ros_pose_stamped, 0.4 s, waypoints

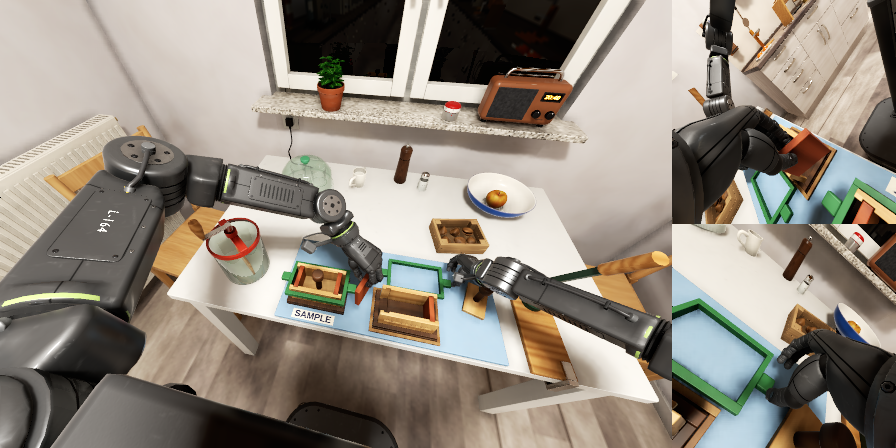R 549 -237 68, 0 12 -99, 100 5 0, 36, tips 12 15 104, 19 64 106, 5 64 106, -8 34 56, -18 33 50. L 417 11 181, -5 -13 -99, 39 91 -14, 8, tips 13 -29 104, 18 -49 105, 4 -49 105, -8 -34 56, -18 -33 50. Base. Camera 131 17 693, 65 15 -75, 22 -98 0
right_pose: {position: {x: 0.5487, y: -0.2369, z: 0.0677}, orientation: {x: -0.689, y: -0.722, z: -0.041, w: 0.042}}
right_gripper: {position: 0.0361}
right_thumb: {thumb_x: 0.0123, thumb_y: 0.0150, thumb_z: 0.1044}
right_index: {index_x: 0.0195, index_y: 0.0637, index_z: 0.1058}
right_middle: {middle_x: 0.0052, middle_y: 0.0636, middle_z: 0.1057}
right_ring: {ring_x: -0.0084, ring_y: 0.0336, ring_z: 0.0559}
right_little: {little_x: -0.0179, little_y: 0.0329, little_z: 0.0503}
left_pose: {position: {x: 0.4174, y: 0.0112, z: 0.1809}, orientation: {x: -0.199, y: -0.978, z: 0.067, w: 0.014}}
left_gripper: {position: 0.0075}
left_thumb: {thumb_x: 0.0129, thumb_y: -0.0290, thumb_z: 0.1044}
left_index: {index_x: 0.0175, index_y: -0.0494, index_z: 0.1051}
left_middle: {middle_x: 0.0039, middle_y: -0.0490, middle_z: 0.1049}
left_ring: {ring_x: -0.0084, ring_y: -0.0335, ring_z: 0.0559}
left_little: {little_x: -0.0176, little_y: -0.0325, little_z: 0.0498}
base: {forward: 0.0000, left: 0.0000, turn_left: 0.000}

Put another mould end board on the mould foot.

right_pose: {position: {x: 0.5488, y: -0.2370, z: 0.0678}, orientation: {x: -0.689, y: -0.722, z: -0.041, w: 0.042}}
right_gripper: {position: 0.0362}
right_thumb: {thumb_x: 0.0124, thumb_y: 0.0148, thumb_z: 0.1044}
right_index: {index_x: 0.0195, index_y: 0.0638, index_z: 0.1059}
right_middle: {middle_x: 0.0052, middle_y: 0.0638, middle_z: 0.1058}
right_ring: {ring_x: -0.0082, ring_y: 0.0337, ring_z: 0.0562}
right_little: {little_x: -0.0173, little_y: 0.0329, little_z: 0.0503}
left_pose: {position: {x: 0.4338, y: -0.0456, z: 0.1616}, orientation: {x: -0.012, y: -0.995, z: 0.096, w: -0.002}}
left_gripper: {position: 0.0000}
left_thumb: {thumb_x: 0.0131, thumb_y: -0.0403, thumb_z: 0.1008}
left_index: {index_x: 0.0173, index_y: -0.0433, index_z: 0.1034}
left_middle: {middle_x: 0.0036, middle_y: -0.0446, middle_z: 0.1032}
left_ring: {ring_x: -0.0085, ring_y: -0.0336, ring_z: 0.0563}
left_little: {little_x: -0.0180, little_y: -0.0320, little_z: 0.0505}
base: {forward: 0.0000, left: -0.0002, turn_left: 0.000}
